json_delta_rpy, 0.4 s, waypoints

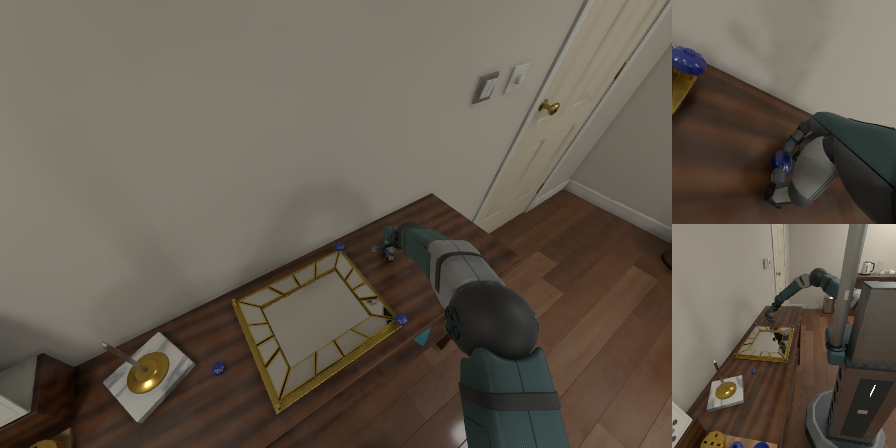R 436 627 798, 0 0 -100, 53 85 0, 16, tips 17 24 107, 18 66 108, 6 44 74. Base. Head 57 46. Camera -16 241 1514, 38 59 -72, 84 -54 0

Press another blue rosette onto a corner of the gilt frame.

{"arm": {"position": {"x": 0.0, "y": 0.0, "z": 0.1}, "grip": 0.00, "thumb": {"thumb_x": 0.4, "thumb_y": 6.1, "thumb_z": -2.2}, "index": {"index_x": 0.7, "index_y": -6.0, "index_z": -3.1}, "middle": {"middle_x": 0.0, "middle_y": 0.0, "middle_z": -3.0}}, "base": {"forward": 0.2, "left": 0.0, "turn_left": 0.0}, "head": {"pan": -0.1, "tilt": 0.0}}
